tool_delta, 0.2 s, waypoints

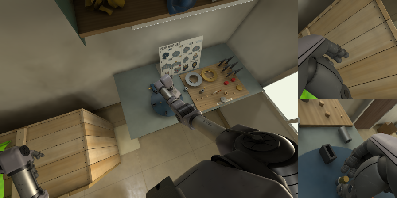R 220 879 365, 0 100 -1, 82 0 -57, 20, tips 15 30 125, 22 65 126, 5 64 125, -11 40 66, -27 38 59. L -577 651 -118, 10 82 -57, 56 -52 -65, 96, tips 15 12 123, 26 -105 124, 5 -106 125, -16 -106 122, -40 -102 103. Base. Camera 943, 0 93 36, 100 0 0

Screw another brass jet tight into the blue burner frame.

R499500501500500447501t500500500i500500500m500500500r500499500l500500500 L500500500 B500500500
